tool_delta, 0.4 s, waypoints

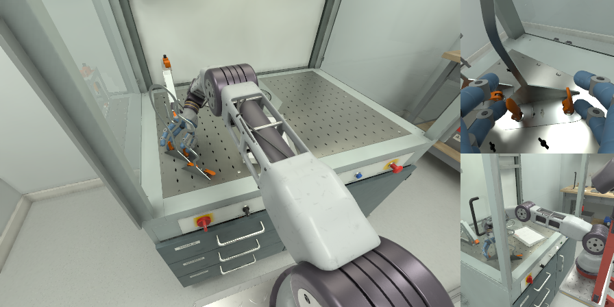R -201 484 535, -28 45 -85, -86 28 43, 83, tips 18 -50 147, 18 49 147, -18 52 147, -18 -45 147. Camera 528, 0 70 71, 100 0 0

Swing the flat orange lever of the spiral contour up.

R504496485500494500513t500494500i500507500m500510499r500489500
